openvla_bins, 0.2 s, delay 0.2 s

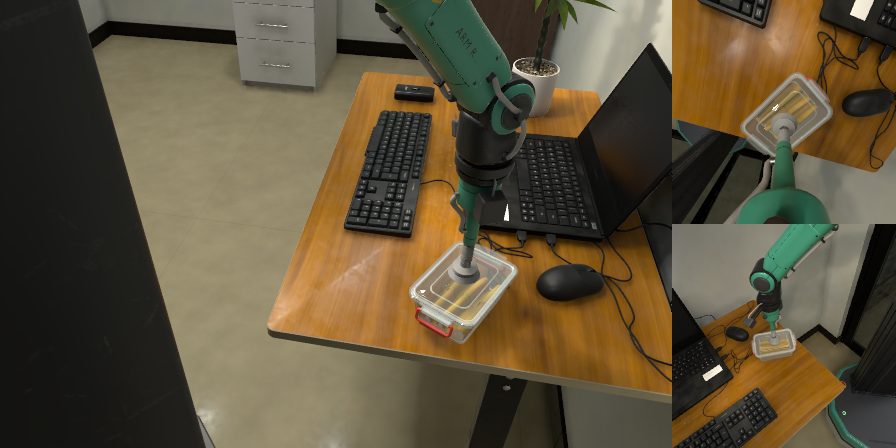R 182 70 795, 2 76 65, 98 -14 14, 40. Camera 636, 0 -77 -64

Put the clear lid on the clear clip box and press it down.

124 117 117 139 142 111 255
